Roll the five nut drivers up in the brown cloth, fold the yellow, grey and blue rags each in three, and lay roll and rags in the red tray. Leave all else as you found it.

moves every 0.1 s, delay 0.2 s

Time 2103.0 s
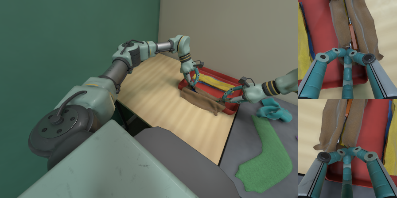C550 R601601334457583536577513562000t500494646i507504647m492504647e620552242 L565601365543583464452487413000t500505648i508493647m493498648e475551357

R497502495501499500500i496499498 L497502495
R497503495t500502499 L497503496500501500500
R497503496500499500500 L498503497
R498503496 L497503497
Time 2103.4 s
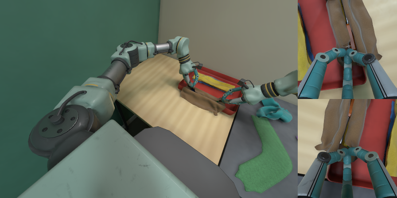C550 R600602333457583536577512563000t500495646i508505647m492504647e621553241 L564602364543583464451488414000t500505648i508493647m493498648e473552357

R498503497t500502498 L497503497
R498503497 L497502497
R498502497m505499498 L498502497
R499501497t500502499
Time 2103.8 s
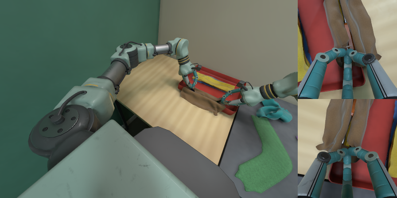C550 R600604332457583536576512564000t500494646i508505647m492504647e621554240 L563604363543583464450488414000t500505648i508493647m493498648e472553357

hold
L499499499
hold
hold
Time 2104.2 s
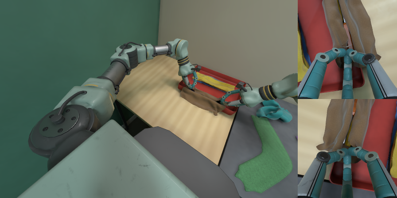C550 R600605331457583536576512564000t500494646i508505647m492504647e621555239 L563604363543583464450488414000t500505648i508493647m493498648e472553357

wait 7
Rt500502499 Lt500485491m520510487
R499498498t500497500i500501499m501502499 L499498499t500492494i489509493m513506491
R500497498t500489500i507505500m493506500 Lt500505497i501502497m500498496
Rt500483500i511508500m488508500 L498498500t500515500i509497500m490493499
Ri511507501 Lt500515500i510496501m489491500
R500497498t500493501i507504501 Li509495502m490493501
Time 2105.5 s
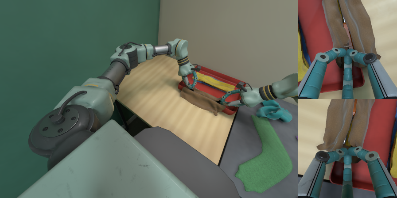C550 R600605331457583536576512564004t500491646i508506646m492506646e621554239 L562604363543583464450488414001t500507647i508494646m492498647e472553357

Ri503501500m498501500 L499498499t500504500i504498501
R500497498 L499498499
R500498498t500501500i500499500m501499500 L498498499t500499500
R501498498
